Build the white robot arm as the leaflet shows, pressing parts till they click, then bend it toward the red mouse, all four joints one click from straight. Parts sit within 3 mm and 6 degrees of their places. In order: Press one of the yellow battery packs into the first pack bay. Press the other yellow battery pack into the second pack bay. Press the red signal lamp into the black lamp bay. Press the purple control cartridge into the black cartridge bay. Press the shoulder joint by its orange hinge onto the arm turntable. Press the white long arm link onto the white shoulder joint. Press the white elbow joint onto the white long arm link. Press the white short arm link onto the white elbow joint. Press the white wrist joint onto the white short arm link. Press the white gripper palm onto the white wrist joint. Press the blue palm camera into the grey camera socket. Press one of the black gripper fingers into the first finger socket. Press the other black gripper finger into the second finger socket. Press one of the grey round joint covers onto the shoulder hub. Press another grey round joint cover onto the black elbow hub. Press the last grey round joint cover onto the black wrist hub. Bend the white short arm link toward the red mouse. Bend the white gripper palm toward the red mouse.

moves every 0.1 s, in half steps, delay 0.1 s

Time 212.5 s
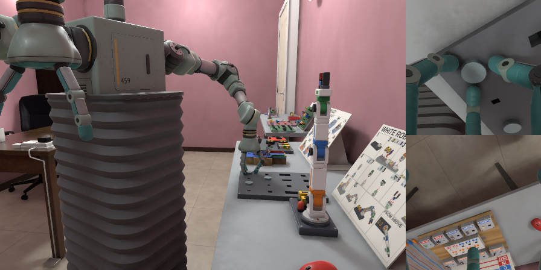C511 R442516356500600500590500543142t500418647i571541647m429541647e374471345 L551595539500600500599500483040t500528646i524486646m476486646e529489587

Lt500489496i486508494m514508494
Lt500482492i477513488m523513488
L498494501t500481491i476514486m524514486
L498484501
L498472501m522512487
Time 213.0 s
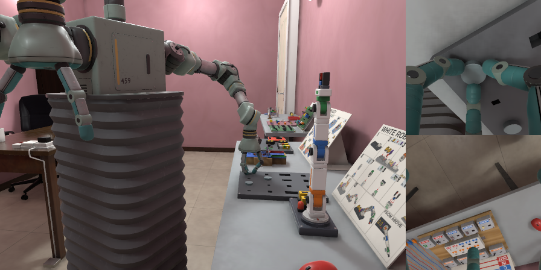C511 R442516356500600500590500543142t500418647i571541647m429541647e374471345 L551595540500600500599500483024t500520645i517490644m483491644e529489587

L498462501
L500456483500500493500
L503456450498500481500
L504464415496502468500
L503478390493502458500
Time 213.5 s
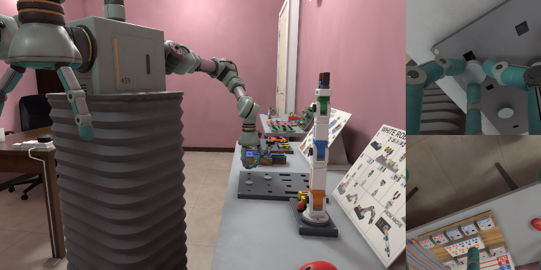C511 R442516356500600500590500543142t500418647i571541647m429541647e374471345 L552587536505600500598495483024t500520645i517491644m483491644e528485589

L505488379490500450500
L506494374489500446500e538592434
L507496372489500446500
L507496372489500446500
L507496375489500446500
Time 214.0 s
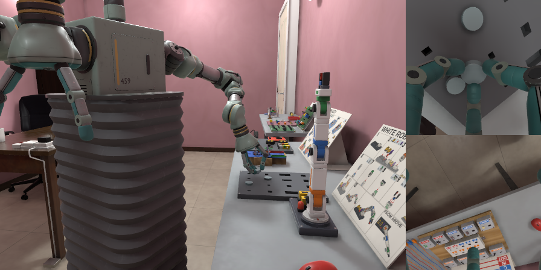C511 R442516356500600500590500543142t500418647i571541647m429541647e374471345 L554584511538592494591462483024t500520645i517491644m483491644e535503576

L507496375489500446500
L507498375491500444500
L507498375491500444500
L507498375491500444500
L508500377489500446500
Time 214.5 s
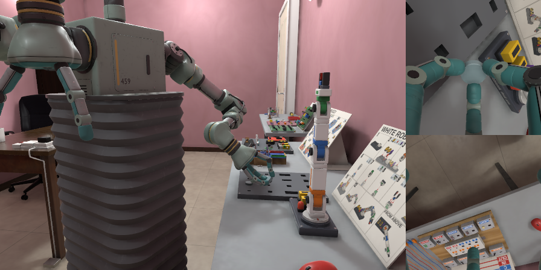C511 R442516356500600500590500543142t500418647i571541647m429541647e374471345 L557583478576563487562423489024t500520645i517491644m483491644e535531551

L508500377489500446500
L510500376491500444500e470550366
L511500377492500446500e472534362
L517500382492502449500
L521500402493502458500
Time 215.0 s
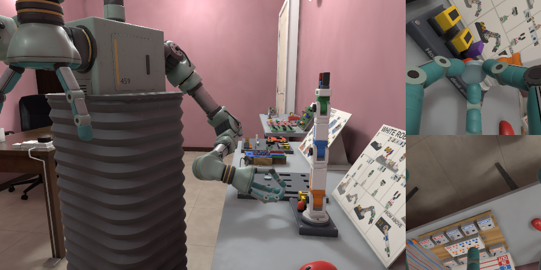C511 R442516356500600500590500543142t500418647i571541647m429541647e374471345 L560582448596523484523403496024t500520645i517491644m483491644e527547520

L529498428494502469500
L527496460495500484500
L518498484498500494500
hold
hold
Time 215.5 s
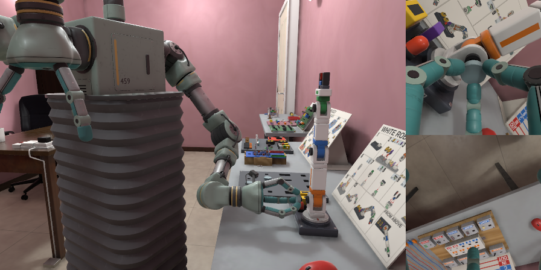C511 R442516356500600500590500543142t500418647i571541647m429541647e374471345 L565581432599500483500400500024t500520645i517491644m483491644e522548502

hold
hold
hold
L501498504
hold
L501498504
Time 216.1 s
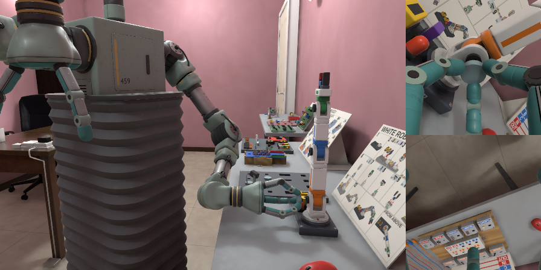C511 R442516356500600500590500543142t500418647i571541647m429541647e374471345 L566582432599500483500400500024t500520645i517491644m483491644e522548502

hold
hold
L505498504499504496500
L508498504498506491500
L511496504
L508498501
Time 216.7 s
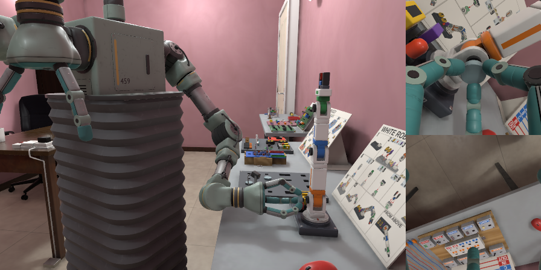C511 R442516356500600500590500543142t500418647i571541647m429541647e374471345 L566582432598497481497400500024t500520645i517491644m483491644e523548502

L508496501
L506498501
L506496501
L506498501
L507498502
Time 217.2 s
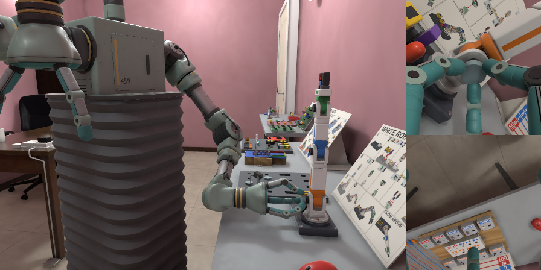C511 R442516356500600500590500543142t500418647i571541647m429541647e374471345 L568582432598496480496400500024t500520645i517491644m483491644e524547502

L507498502
hold
Lt500482491i479512488
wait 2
L506498501
L508498501
L511498502
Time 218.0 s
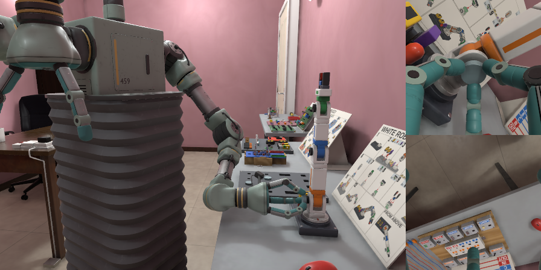C511 R442516356500600500590500543142t500418647i571541647m429541647e374471345 L569582432598496480496400500024t500520645i517491644m483491644e524547502

L514498502
L517498500
L520498500
hold
L520498500m521511489
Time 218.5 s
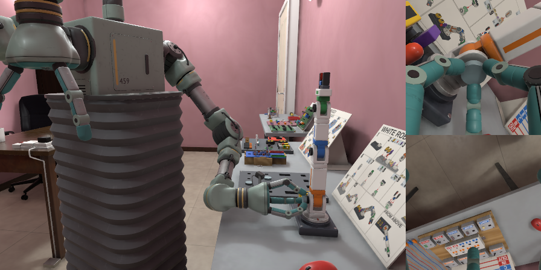C511 R442516356500600500590500543142t500418647i571541647m429541647e375471345 L570582431598496480496400500023t500520645i518491644m483491644e524546501

hold
L518498501i477512487m521511487
L512498503
L505498504
L501498504
L494498505
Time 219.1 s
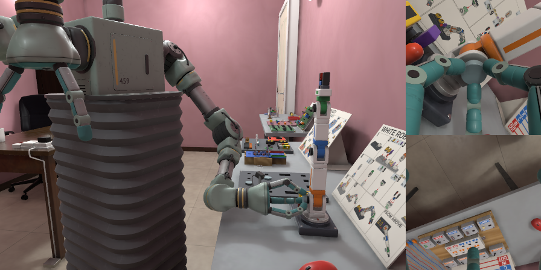C511 R442516356500600500590500543142t500418647i571541647m429541647e375471345 L570582431598496480496400500023t500521645i518491644m483491644e524546501

hold
hold
hold
Lt500491496i488506494m512506494
Lt500501500i500501500m501500500
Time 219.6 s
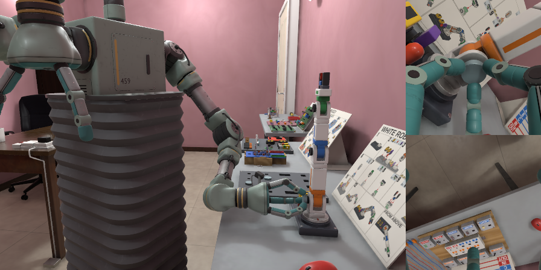C511 R442516356500600500590500543142t500418647i571541647m429541647e374471345 L569582432598496480496400500024t500521645i517491645m483491644e524547502

Lt500502500i501499500m499499500
Lt500502500i502499500m498499500
Li502499500
Lt500501500
hold
L500496503i501499500m499499500
L490496517501500504500t500502501i502498501m498498501
L474498542502500513500i503497501m497497501e512500543
